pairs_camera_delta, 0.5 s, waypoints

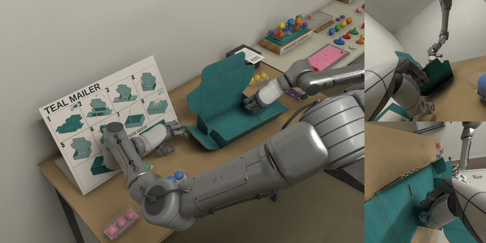R 264 -61 1371, -51 23 83, -67 50 -55, 0, tips 17 43 133, 26 57 135, 7 55 135, -11 54 131. L -15 72 1204, 54 22 81, -60 77 19, 48, tips 13 -19 134, 24 -83 136, 6 -83 135, -11 -84 131. Base. Camera 916, 0 -73 -68

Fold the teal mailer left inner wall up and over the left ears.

R: position x=+0 y=+2 z=+2 rotation rx=-0.1 ry=+0.2 rz=-0.3 grip=+1 thumb thumb_x=-4 thumb_y=+32 thumb_z=-16 index index_x=-7 index_y=-24 index_z=-13 middle middle_x=-1 middle_y=-8 middle_z=-4 ring ring_x=+0 ring_y=-3 ring_z=-1 | L: position x=+32 y=-32 z=-6 rotation rx=+0.4 ry=-0.3 rz=-1.2 grip=+1 thumb thumb_x=+0 thumb_y=+0 thumb_z=+0 index index_x=+0 index_y=+0 index_z=+0 middle middle_x=+0 middle_y=+0 middle_z=+0 ring ring_x=+0 ring_y=+0 ring_z=+0 | base forward=+0 left=+0 turn_left=+0.0
